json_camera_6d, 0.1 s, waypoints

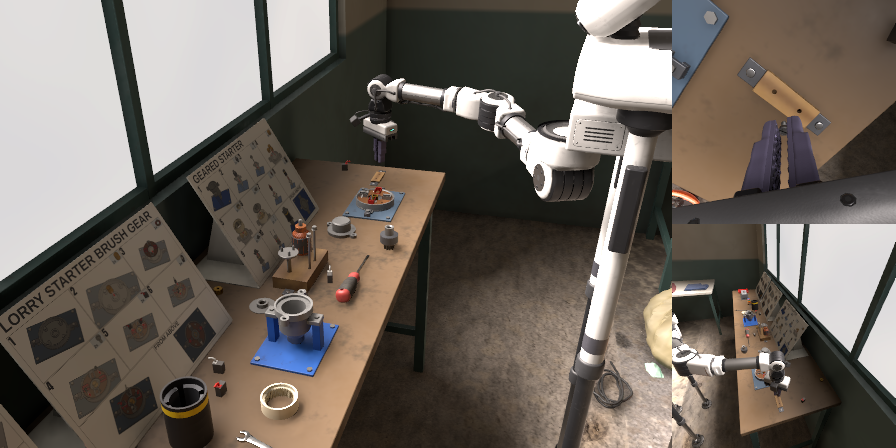R 137 -208 1932, 2 88 48, -57 -38 73, 8. Base. Camera 793, -3 -88 -47
{"arm": {"position": [0.137, -0.208, 1.932], "rotation": [-0.821, 0.289, -0.492, -0.571, -0.381, 0.727], "gripper": 0.008}, "base": [0.000, 0.000, 0.000]}

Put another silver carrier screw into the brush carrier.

{"arm": {"position": [0.137, -0.209, 1.906], "rotation": [-0.664, 0.373, -0.648, -0.747, -0.299, 0.593], "gripper": 0.005}, "base": [0.000, 0.000, 0.000]}
